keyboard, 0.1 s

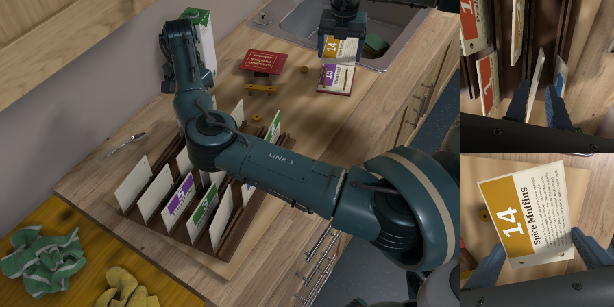R 231 760 978, 0 100 0, 96 0 -29, 89. L -153 742 791, 0 100 0, -81 -1 58, 23. Base. Camera 878, -6 76 65, 100 8 0

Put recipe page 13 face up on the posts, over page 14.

R> a1 f3 s2 x6 L> f9 x5
